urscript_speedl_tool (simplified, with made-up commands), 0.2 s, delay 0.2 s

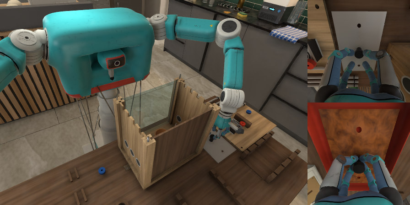R -324 651 67, 1 100 1, 17 -1 98, 11, tips 0 -11 122, 11 0 121, 0 14 122, -13 0 122. L 324 613 503, 0 100 0, -19 0 -98, 32, tips 0 22 123, 23 0 123, 0 -23 123, -22 0 123. Base. Camera 650, 5 66 75, 100 -7 0

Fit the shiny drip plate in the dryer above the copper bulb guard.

right: speedl(in_tool([0.000, 0.000, 0.000, 0.00, 0.00, 0.00]), a=5)
right: rq_move(254)
right: set_thumb([0.000, 0.000, 0.000])
right: set_index([0.000, 0.000, 0.000])
right: set_middle([0.000, 0.000, 0.000])
right: set_ring([0.000, 0.000, 0.000])
left: speedl(in_tool([-0.003, 0.000, 0.032, 0.00, 0.00, 0.00]), a=5)
left: rq_move(170)
left: set_thumb([0.000, 0.030, 0.000])
left: set_index([0.031, 0.000, 0.000])
left: set_middle([0.000, -0.028, 0.000])
left: set_ring([-0.031, 0.000, -0.001])
set_base([0.000, 0.000, 0.00])
